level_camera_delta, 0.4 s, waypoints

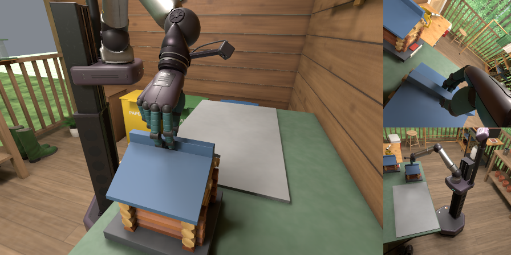R -41 205 352, 0 100 -3, -32 -3 -95, 12, tips 15 33 124, 24 60 126, 6 60 125, -10 43 56, -22 42 51. Base. Camera 438, 1 45 89, 100 -2 0

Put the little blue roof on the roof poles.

R500500500500500500511t500492500i500509500m500508500r500500501l500500500 B500500500
